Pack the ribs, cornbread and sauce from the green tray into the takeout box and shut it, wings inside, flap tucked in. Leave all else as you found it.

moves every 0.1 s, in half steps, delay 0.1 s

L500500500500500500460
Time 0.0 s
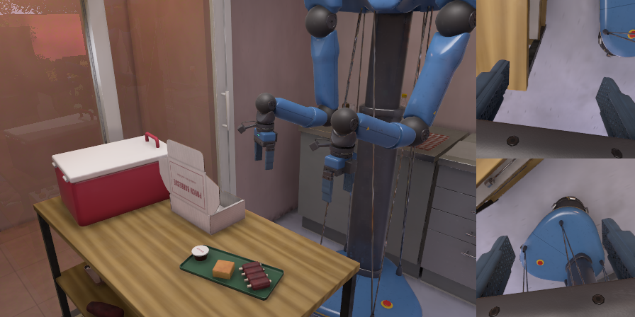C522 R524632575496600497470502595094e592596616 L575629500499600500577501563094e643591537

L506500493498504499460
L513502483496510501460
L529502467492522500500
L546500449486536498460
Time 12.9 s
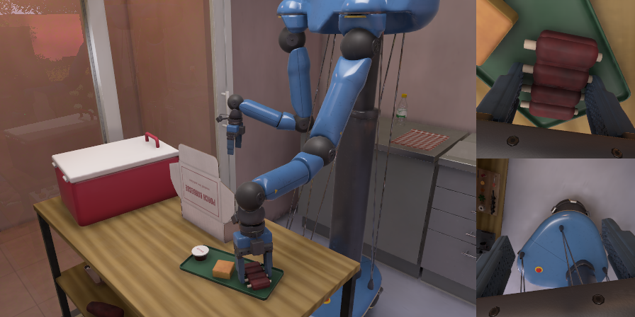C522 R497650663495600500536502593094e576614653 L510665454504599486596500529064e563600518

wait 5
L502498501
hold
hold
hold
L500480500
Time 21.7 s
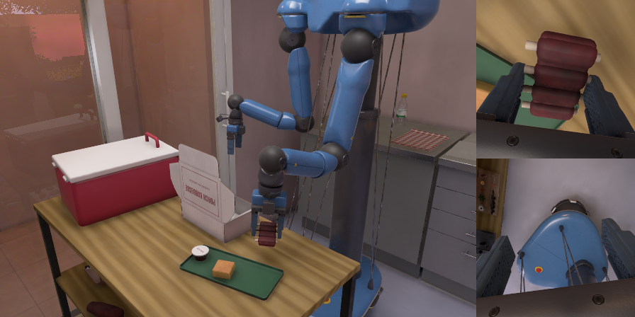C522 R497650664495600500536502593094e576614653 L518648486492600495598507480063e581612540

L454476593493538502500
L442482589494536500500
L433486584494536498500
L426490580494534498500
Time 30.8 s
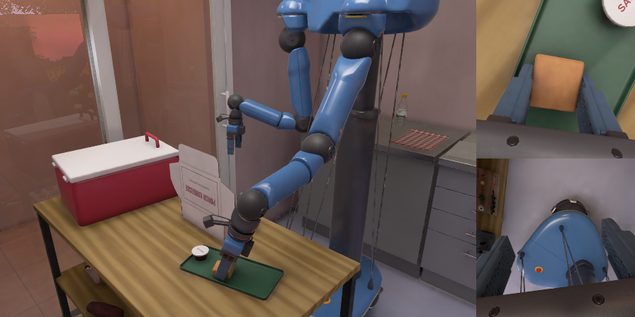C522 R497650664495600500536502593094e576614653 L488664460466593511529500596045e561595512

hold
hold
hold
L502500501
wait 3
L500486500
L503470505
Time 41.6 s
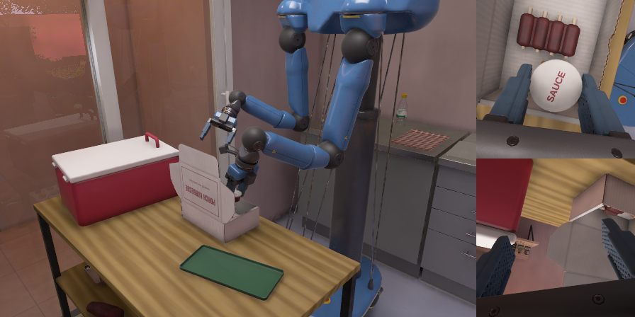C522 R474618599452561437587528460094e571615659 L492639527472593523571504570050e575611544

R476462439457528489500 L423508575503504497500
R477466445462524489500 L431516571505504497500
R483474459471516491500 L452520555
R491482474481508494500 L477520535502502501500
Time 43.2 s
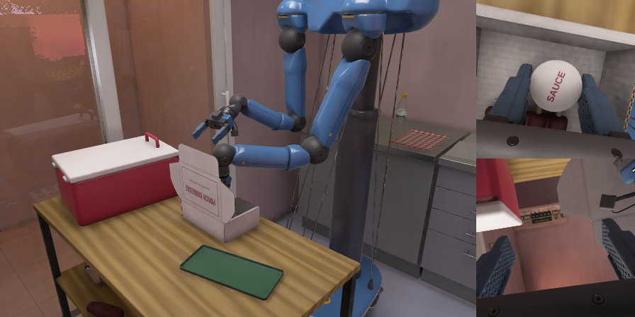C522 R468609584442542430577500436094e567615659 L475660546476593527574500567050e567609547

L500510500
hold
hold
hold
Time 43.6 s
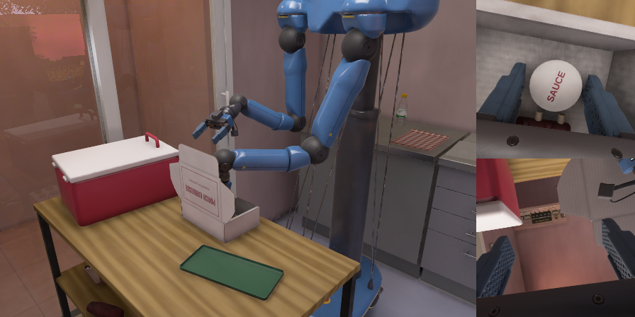C522 R468609584442542430577500436094e567615659 L474664546476593527574500567062e567609547

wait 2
L500482500
R501498498500500500460 L502460499
R500494487499500502460 L508438494495508503500
R496488472499502502460 L514428488489518503464
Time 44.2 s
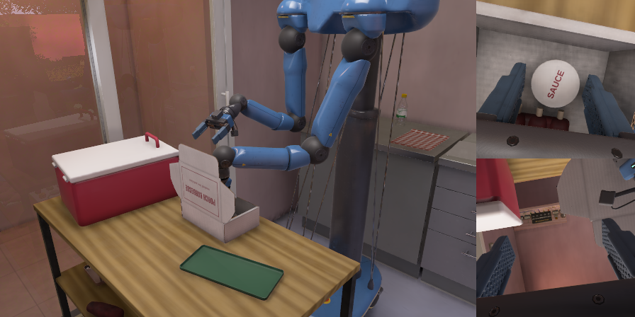C522 R468608584442542430577500436094e567615659 L475658546475593527575500566062e567609548

R493480446498504501500 L528446477478534504500
R492470422497506503460 L540474464469550507500
R489466411496506505460 L545490459467558507500
R488462409494504505469 L548494458467558507500
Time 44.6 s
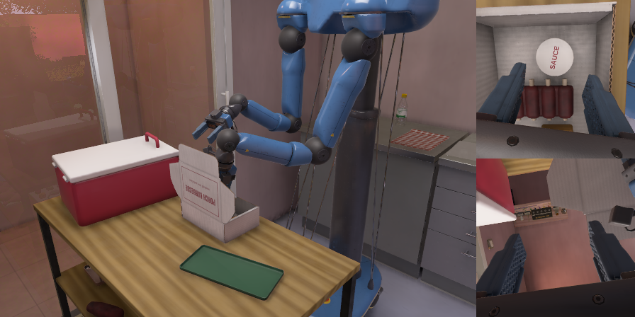C522 R466603570438540432574501433054e558615653 L482648540477596516591515540054e572611548

R485462410494504505500 L548494458465556504500
R485462410497506503500 L547492460464558502500
R485462410497506503500 L545490461465558500500
R485462410494504505500 L545490461466558500500
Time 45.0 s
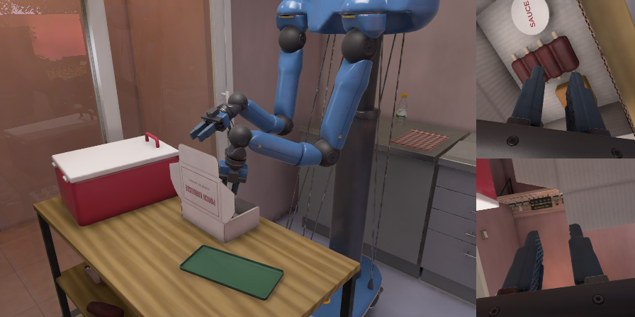C522 R463595550434536433571501430030e547613639 L492646531478598500597522492026e580613550

R488468409495504503500 L547490462467558499500
R490474407497506503500 L547488462465558498500
R491486410497506503500 L543490461464556495500
R492498416498504501500 L540496464466552494500
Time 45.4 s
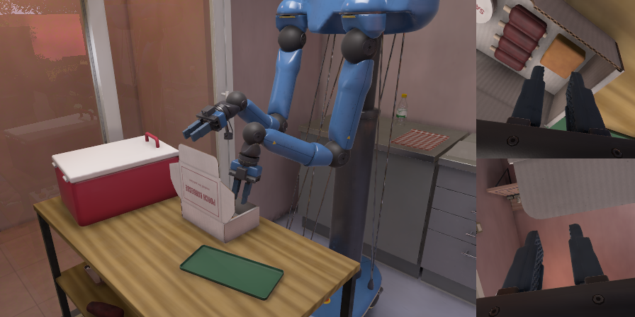C522 R460589529431532435568500427030e540607624 L502644522475596485583513446026e590615552

R488510442 L530504469476538495500
R486516469500502500500 L520510475486522498500
R491514489 L508508486492510498500
hold
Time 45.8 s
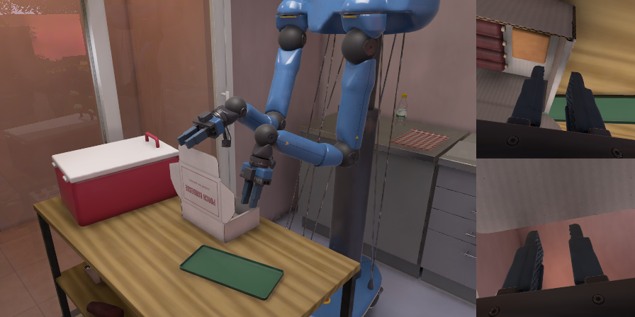C522 R458591518429531436567500426030e538604618 L508645516473593476568501426026e596615554

L499500502
hold
L500502500500500500497
L499510498
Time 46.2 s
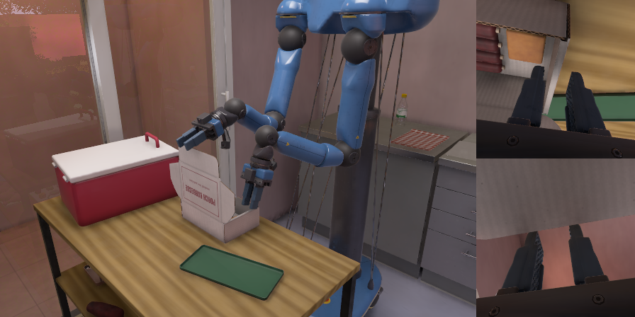C522 R458591518429531436567500426030e538604618 L508645516474593476567500426026e596615554

L495520494
L490534491
L486542490
R503506503 L490536491500500500497
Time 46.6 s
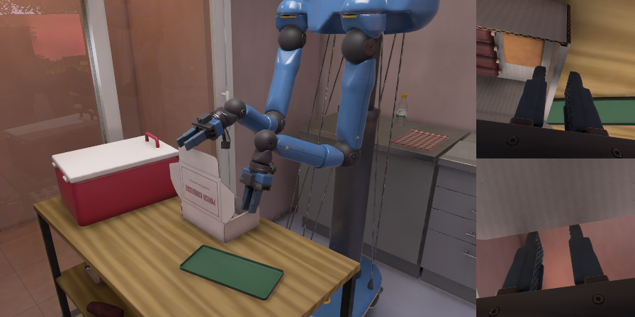C522 R458591518429531436567500426030e538604618 L507650514474593476567500426023e596615554

R505514504 L493526494
R510516507499500502500 L497512497499500502497
R515514513
R520510518497500503500 L500498500500500500497
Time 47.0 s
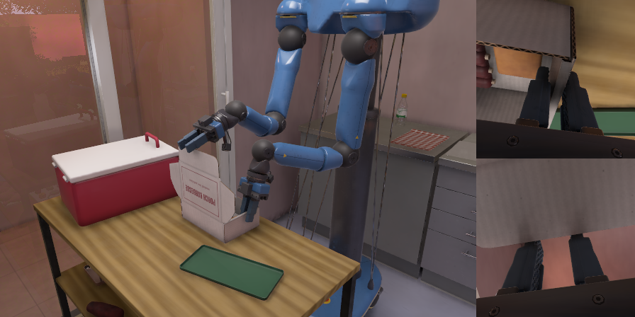C522 R459594519429530436567500426030e540606621 L505656513473593476567500426017e595615553

R523510521497500503500 L500500500
R526510524497500503500 L500500500500500500497
R528512525496500505500
R528520525493500508500
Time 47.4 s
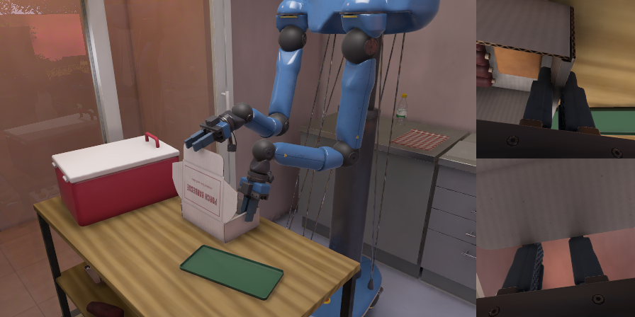C522 R465594524428525435567500426030e544609627 L505656513473593476567500426013e595615553

R526528524488500511500
R521540521487500515500
R516550517487500517500
R509556511487500515500
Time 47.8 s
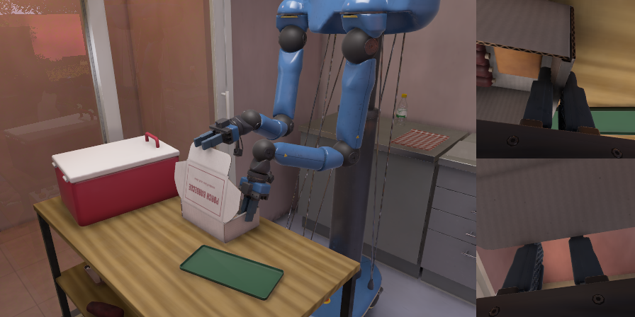C522 R471596530426509434567500425030e551613637 L505656513473593475567500426013e595615553

R502544507485500516500
R505534506485500516500
R505542506490500512500
R503544503493498508500
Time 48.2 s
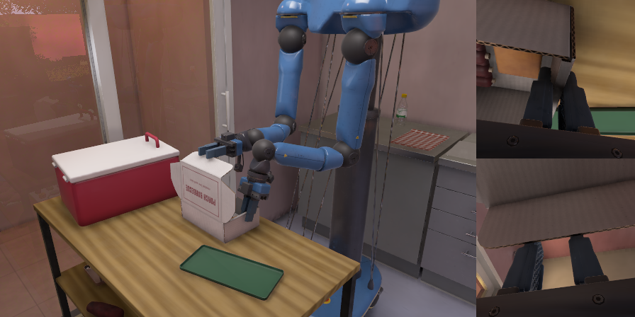C522 R472605531426493434567500425030e553614641 L505656513473593476567500426013e595615553

R498540499496498505500
R495530496
R497506497
R503478503 L500500500500500500523
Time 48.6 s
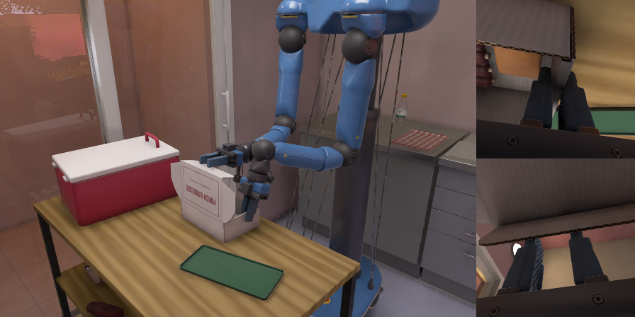C522 R472611531426489433567500426030e553614641 L505656513473593476567500426013e595615553

R516458515
R524454526502500499500
R512468537507498496500
R500484544511494493500
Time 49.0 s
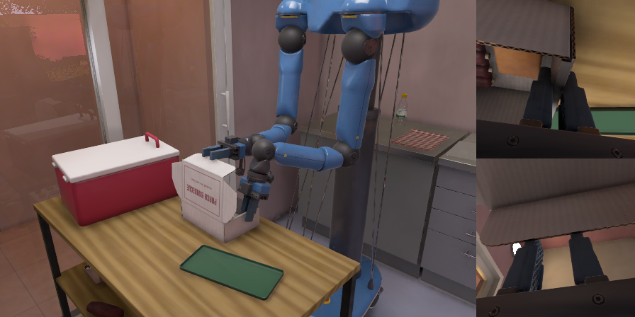C522 R476603535427491433568501426030e556615646 L505656513473593476567500426027e595615553

R493492544512492493520
R488500532514490494500 L499496502
R485506521517490492500 L501490502
R483508516517490492500 L504488501
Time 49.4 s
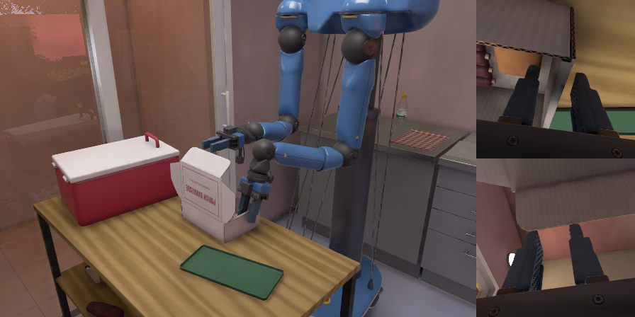C522 R474602543431502428572504431044e558615651 L505655513473593476567500426036e595615553

R483508514517488492500 L504490501
R485508514517488491500 L503490503
R480510517520486489500 L503484503500502500500
R467522521527478485500 L507460496499508504500
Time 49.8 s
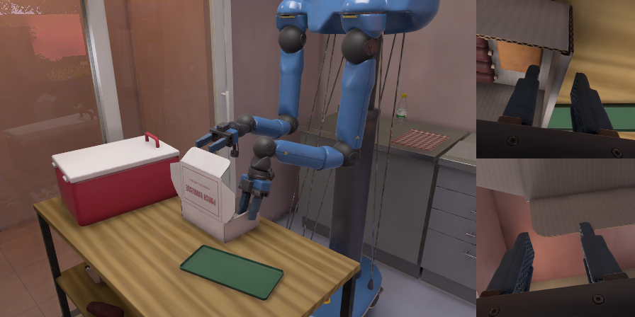C522 R470604547438517423578508438050e556615650 L506653514473593476567500426036e596615553

R455530526537470482500 L510436488500516508514
R446534526542464479500 L502430473497530516500
R441540524542460477500 L490434455493544523500
R438544519543458475500 L485436445490552528500
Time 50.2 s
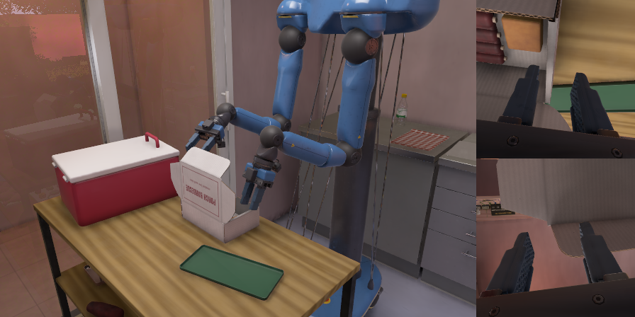C522 R459611552461546420592510461050e540612641 L507639509461590480552504415036e597615554

R440546513541460475500 L488436442489554530500
R455538505530470482500 L492434443487552530500
R476528495518484489500 L495436446487548530500
R492516493508494494500 L492456462489534522500
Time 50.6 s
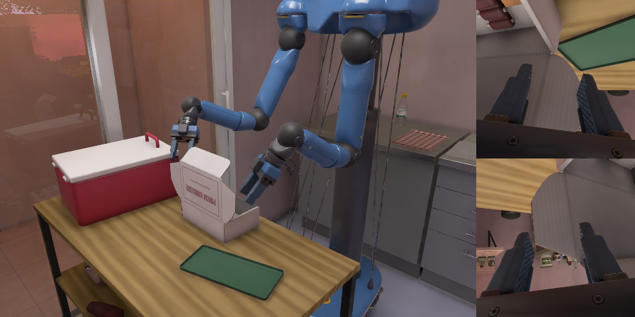C522 R448620554490569428599501488050e520602633 L504625497436577494514504401050e594615549

L487482480494520513500
L487496494496508505500
hold
R499500502500500500500 L498500501500500500500
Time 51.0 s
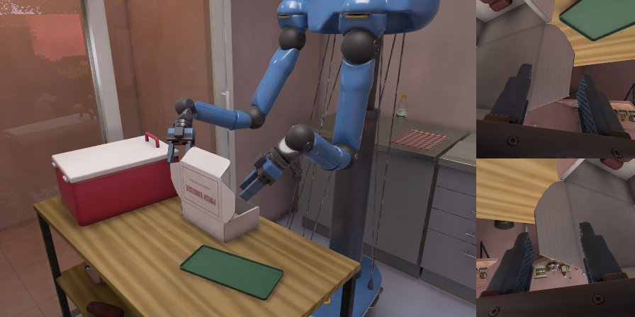C522 R447621554493571430599500490050e519602632 L502621493429571500501500400050e592615546

R500500500
R501500498 L500502500
R499506489 L492508500
R497514480 L481514501
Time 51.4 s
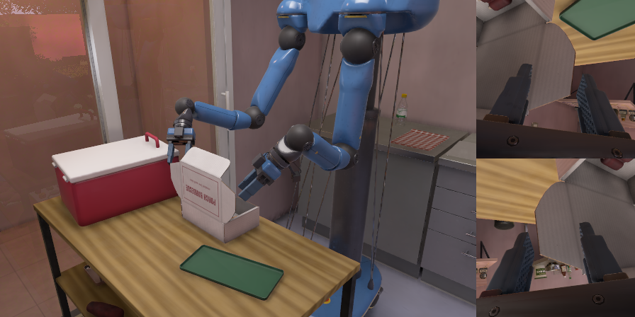C522 R447621554493571430599500490050e519602632 L502621493429571500500500400050e592615546

R496522472 L471520500
R494528465500500500480 L465526500500500500480
R495526467 L466526500
R497520474 L473520500500500500481
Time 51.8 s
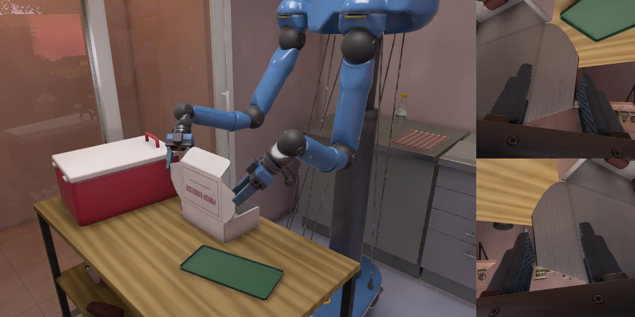C522 R446627547493571430599500490050e517600629 L495626493430571500500500400050e589614545

R501512484500502500500 L483514501500498500500
R507510490500506500492 L491510502499494502482
R514510496500514500500 L498510512499488502500
R515508505500522500492 L508510517500478500487
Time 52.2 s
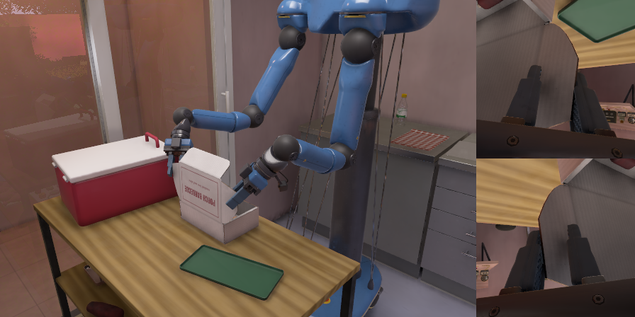C522 R446629545490570430599500486026e519601628 L493628492429570496505499400032e590614546

R519508508500526500493 L509510519502474499500
R519506508502528501495 L507508519502472499490
R519504506502530499500 L505508518500470500500
R520502504500530500492 L505506518500470500496
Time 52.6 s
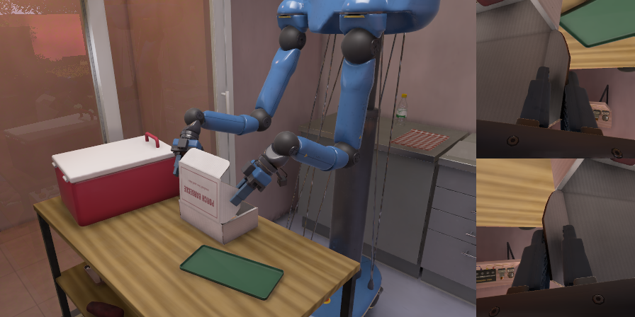C522 R450630547476571434594500466018e528606631 L495629496431571483524500403014e596615552

R518502501500526500500 L503504518500474500500
R517500499500520500540 L503504511500478500540
R500498500500506500540 L502502501500494500540
R487500500500488500540 L498502491500512500540
